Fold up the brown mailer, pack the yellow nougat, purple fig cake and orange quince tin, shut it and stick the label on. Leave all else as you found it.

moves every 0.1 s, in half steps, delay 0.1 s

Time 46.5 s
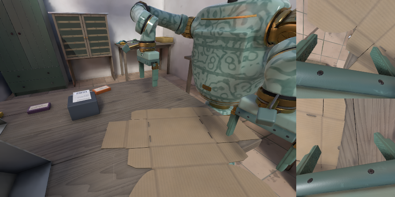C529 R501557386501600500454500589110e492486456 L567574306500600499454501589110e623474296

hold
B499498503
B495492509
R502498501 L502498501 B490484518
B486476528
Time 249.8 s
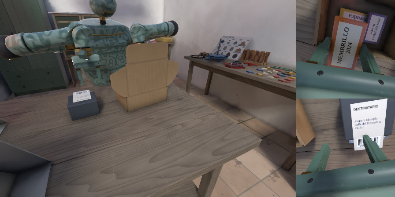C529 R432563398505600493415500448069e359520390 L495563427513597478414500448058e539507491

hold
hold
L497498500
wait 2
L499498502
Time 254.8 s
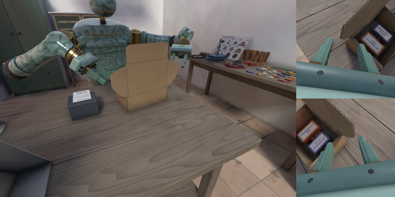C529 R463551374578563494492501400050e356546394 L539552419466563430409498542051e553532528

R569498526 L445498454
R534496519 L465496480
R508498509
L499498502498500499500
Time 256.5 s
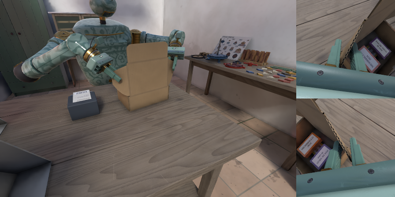C529 R473551382575562476470500405019e367547393 L528552414484563424402500520018e553531525

R512498520498570499500 L473500499500432500500
R512496514498572499500 L480498497500428500500
R510496513498574499500 L484498495498426499500
R509496512498572499500 L485498496498428499497e469478397
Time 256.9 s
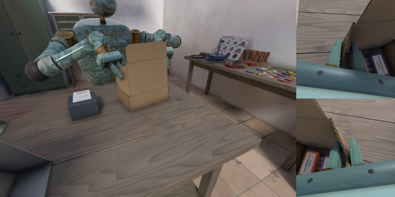C529 R475552386554562443428500431017e387545393 L523553414523563426405500470018e550529511

R511496511498570499500e609458517 L485498496498430499500
R511494509497554500500e581434510 L488496496501446498500
R505494504497530500500e540444504 L491496498501472498500
L494496501
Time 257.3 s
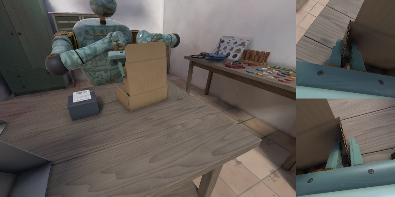C529 R478551388525561425405500468016e403535395 L521553413553562442426500433015e543524495

R499498502 L496496502500498500500
hold
hold
R507486531494486498514e501472496 L475488516497512495515
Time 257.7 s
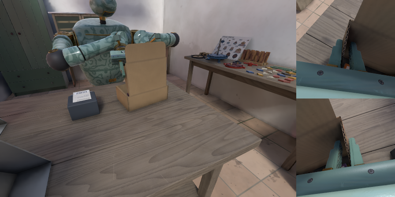C529 R478551388524562425405500470016e403534395 L521552413554562443427500431015e543524495

R504476556491470495524e489470491 L459478536493526492525
R456480547492454497500e421508474 L489482573494544495500
R399494515500442500510 L538492601498556499509
R387504492502438501500 L558500598500562500500
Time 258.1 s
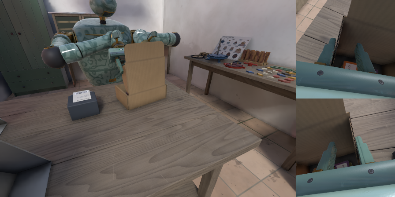C529 R475548395540557428412500452040e397532392 L517549421544558432416500445040e548525504

R401502484500436500510 L555498579500564500510
R427500470497440500500 L557496550498562499500
R450498453496446499500 L564494522495554496500
R465500444494450498512 L569494506492548497512
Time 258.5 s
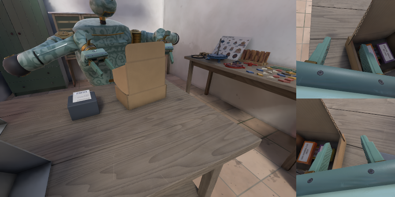C529 R453548391569557456447499416061e347538395 L531549438506558419400501493060e551526551

R483498434492450497500 L569494483491548495500
R505496422490448497500 L568492459491552493500
R528496418488446496508 L557494438490552490508
R555494426487450495500 L534492417489552489500
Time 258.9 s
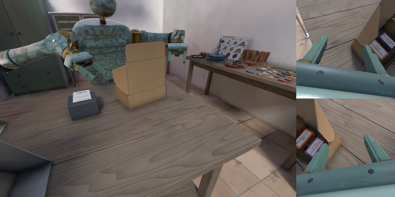C529 R452548377582554481481494402081e339537398 L545549432478554419404505529080e552528546

R571492451487456495500 L505492415491544488500
R573494491490468497500 L473496431495532491500
R567494522493476499505 L450496451495522493505
R557496537492480501500 L440494466495520493500
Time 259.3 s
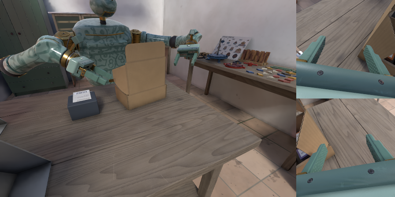C529 R466547369586551502510487401086e356541393 L544548416458552426418513555085e552532526

R552496541492480501505 L440496473498522493505
R548498540494478501500 L442496477498522493500
R543496539494478501500 L445496480498520493500
R541496535494482501500 L448496479497518495500
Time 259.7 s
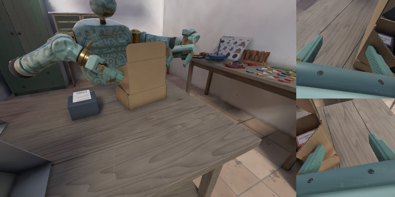C529 R477546378584552513526482405091e367542391 L532547410450553432428518567089e551533517

R541496529496486499500 L452496477498514496500
R541498522497490500500 L461498472500510497500
R535500520499492502465 L466500476501508498465
R520502523 L469504494500506500500
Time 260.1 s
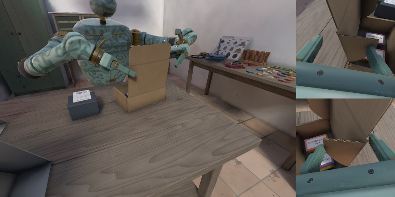C529 R486546383582553520536480409088e376542391 L523547405444554437436521574090e549533509

R506504525499496502490 L475504506500504500460
R501506518499498502490 L487502507500502500489
R499508514497496500460 L491502508497502498474
R492508527491492495460 L482508516492506494500e505502519
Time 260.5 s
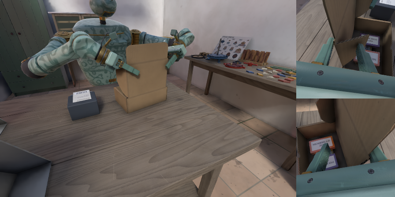C529 R488547387581554522538479410052e377542391 L519548406442554439439521576032e549534510

R486510537487488495463 L473510527489510489490
R486512537484486495500 L475510529489514489477
R488514531485488496500 L480510525489514489500
R492512524488492496500 L481508521489510491500
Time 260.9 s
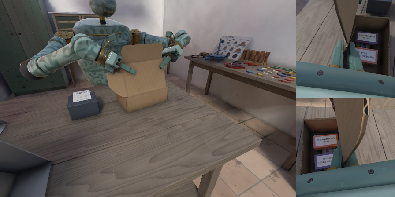C529 R485548393581553524545468417003e373545392 L515550411441554440447531579008e550536515

R492512519491494498500 L483508515492506494500
R497510513494496501500 L491506505496502499500
R499508507500498503500 L494504498499500502500
hold
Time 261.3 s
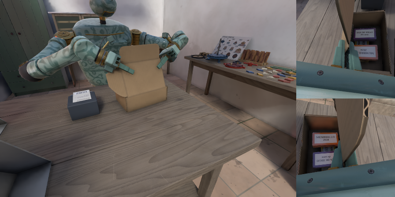C529 R483549395583552522546461421003e371546392 L513551414442554440453538580006e550537517

hold
R497504500502500501527
R488496496500500500500
R460478486
